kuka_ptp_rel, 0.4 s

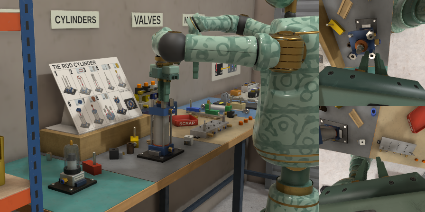R joints 114 47 -99 113 139 -109 88, 419 -202 281, -1 0 -100, 20 -98 0, 25. L joints 98 21 -90 93 128 -111 -12, 470 64 227, 1 0 -100, -86 50 0, 17. Torso joints 384. Base. Camera -17 1530 506, 32 -93 -20, -95 -33 0

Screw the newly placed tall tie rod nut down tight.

R: PTP_REL {A1 -0.27, A2 0.00, A3 -0.01, A4 -0.08, A5 -0.25, A6 0.12, A7 -0.15}
L: PTP_REL {A1 -7.08, A2 -0.57, A3 8.82, A4 -0.25, A5 -1.02, A6 -9.44, A7 -38.48}
L: GRIP(6.8)
SET_torso({t1 1.2})
